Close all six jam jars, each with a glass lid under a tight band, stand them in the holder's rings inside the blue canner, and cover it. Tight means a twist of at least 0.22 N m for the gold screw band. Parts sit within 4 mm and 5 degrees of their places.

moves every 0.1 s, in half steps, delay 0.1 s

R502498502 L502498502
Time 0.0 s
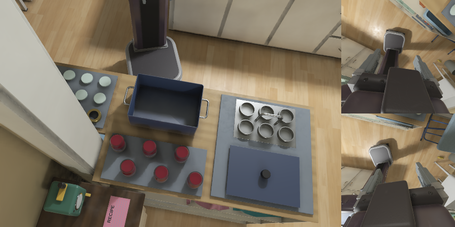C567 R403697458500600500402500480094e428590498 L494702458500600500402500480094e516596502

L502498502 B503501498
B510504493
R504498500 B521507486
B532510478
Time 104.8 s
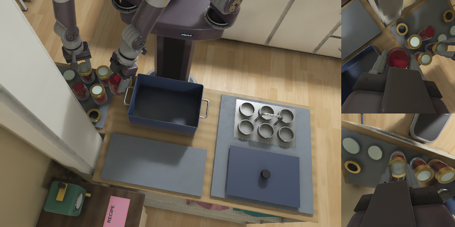C567 R419745403500600500598500520039e436625425 L457725374464590475442500582057e518625416

R501524506500610500500
R501524506500574500500
R502524504502534498500
hold
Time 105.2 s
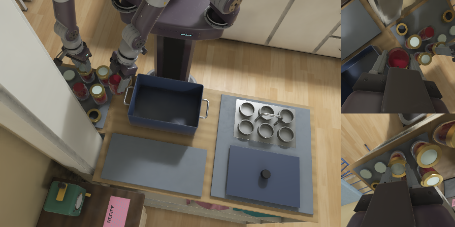C567 R418745404500600499590500457039e436625425 L457725374464590475442500582057e518625416

R502524502500504500500
hold
hold
R502506502
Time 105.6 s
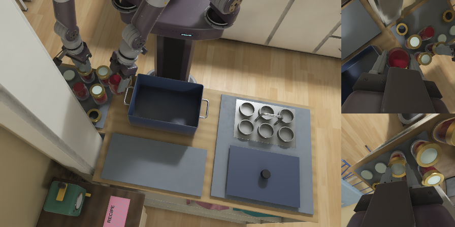C567 R418745404499600499589500455039e436625425 L457725374464590475442500582057e518625416

R500490502502496498505
R488476503502464500500
R476468504500428500506
R469476507498406500500
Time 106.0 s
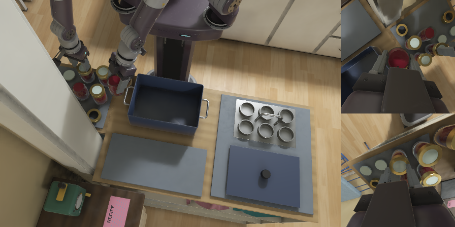C567 R416742404500600501596500472050e436623426 L456726373464590475442500582057e518625416

R465488507498400500505
R463496505500398500500
R462500503500396500506
R464504503500396502500
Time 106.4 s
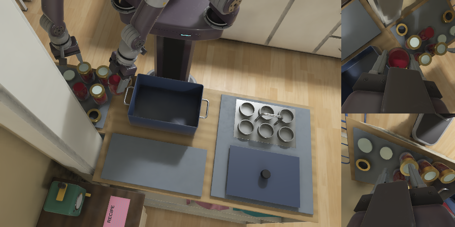C567 R408740405501600500588500547061e433622429 L456725374464590475442500582057e518625416

R465512505500398502505
R465530507500396500500
R467546505500404500500
R476560504500428502500
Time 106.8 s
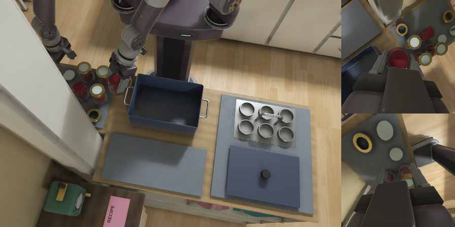C567 R400745406501600500531500595066e427626428 L457725374464590475442500582057e518625417

R486566503500454502500
R496552504500478502500
R502532504498494502503
R504514502
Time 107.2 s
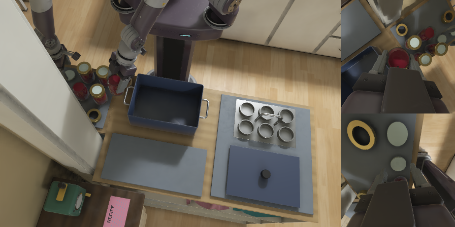C567 R396757406500600500501500600066e420636424 L456726374464590475442500582057e518625417

R504502502500500500500
hold
R502498500
hold
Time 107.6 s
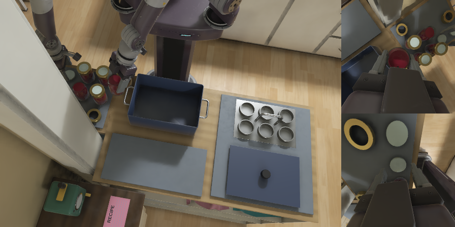C567 R397758406500600500501500600069e419638423 L457725374464590475442500582057e518625417

hold
hold
R504508504
R506520504
R506530504
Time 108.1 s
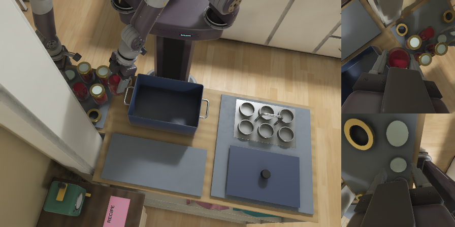C567 R397759406500600500501500600069e418639423 L457725374464590475442500582057e518625417

R504532502
R502522502
R504508502498500502476
R504502502
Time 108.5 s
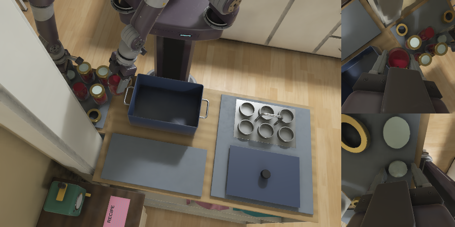C567 R397765406501600500501500600069e416644421 L456726374464590475442500582057e518625417

hold
hold
hold
R502498502500500500495
R502496502
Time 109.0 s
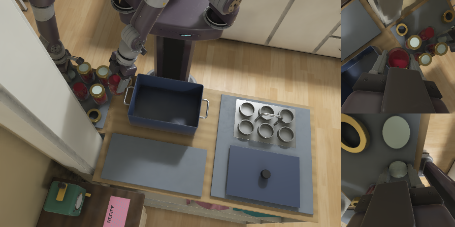C567 R397766406500600500501500600050e416644421 L456725374464590475442500582057e518625416

R502478500
R504456494500504500500
R510430473500518500500
R516412451502532500500
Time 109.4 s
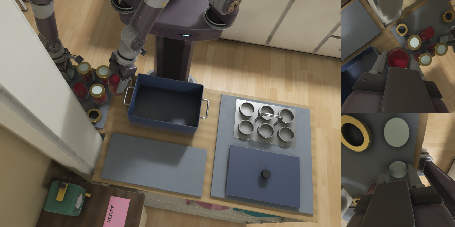C567 R397762406500600499502501600050e418640422 L456726374464590475442500582057e518625417

R519418441502540500500
R519432439500540500500
R516454451498532498500
R511472469498520498500
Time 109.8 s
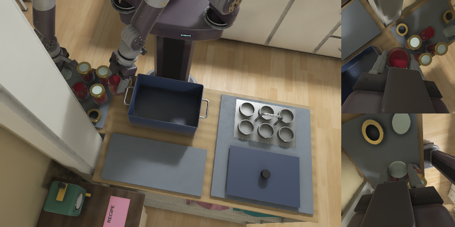C567 R401745394499600501529500596050e427630421 L457725374464590475442500582057e518625416

R505486486500510500500
hold
hold
hold
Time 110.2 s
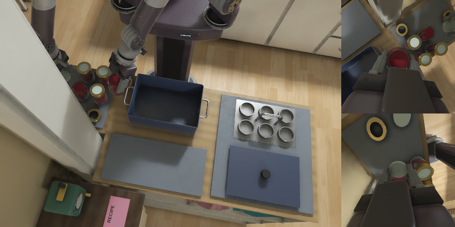C567 R402741390500600500538500592050e429629420 L456725374464590475442500582057e518625417

R519498494
R533500485
R546500478
R554500474
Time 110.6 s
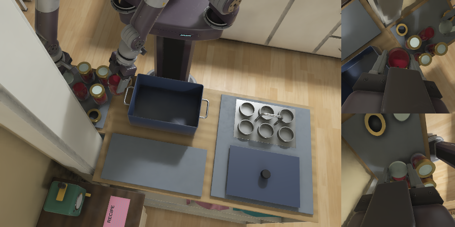C567 R406742387499600501538500592050e431629419 L456726374464590475442500582057e518625417

R550502478
R537504485
R521508494
R508512501
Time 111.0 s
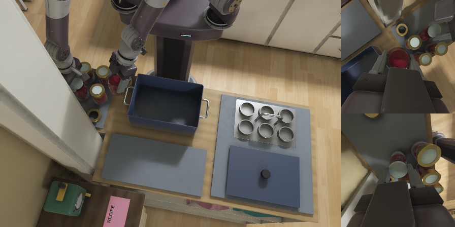C567 R415743382499600501538500592050e436629416 L457725374464590475442500582057e518625417

R504514502498500500500
R502512502
R502508502
R502504500
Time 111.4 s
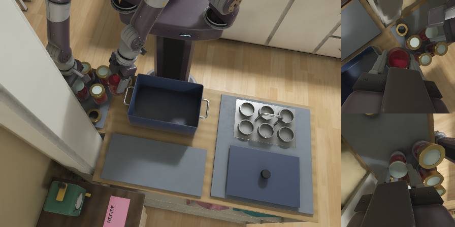C567 R415746382500600500538500592050e436631414 L456726374464590475442500582057e518625417

hold
R504500502500500500516
hold
hold
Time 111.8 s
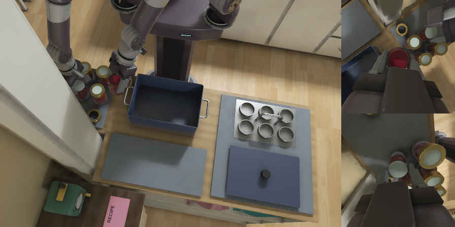C567 R415747383500600500538500592066e435631414 L457726374464590475442500582057e518625416

R502498500
R502494502
R500478502500498500500
R494462498500488500500
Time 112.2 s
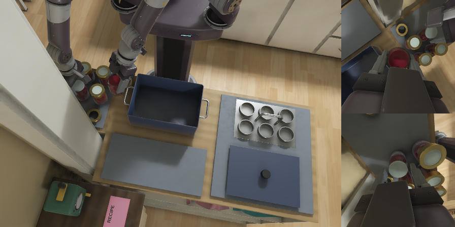C567 R415746382500600500538500593066e435631414 L456726374464590475442500582057e518625417

R473466486500452500500
R452482474500412500503 L502494502
R438502469500392500500 L490486499500502500500
R436520473500388500500 L472478494500506500500
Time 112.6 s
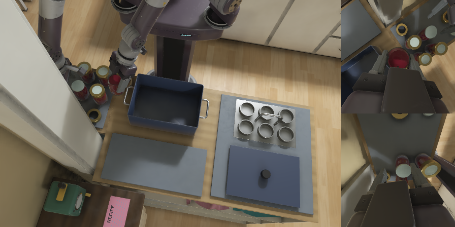C567 R408741378500600500493500600069e434630415 L456725374464590475442500582057e518625417

R437528485500386500500 L445480489500510500500
R440528497498388502500 L417486485500516500500
R441530511498388502500 L395490481498520500500
R442530519500388500503 L385494484498522502500
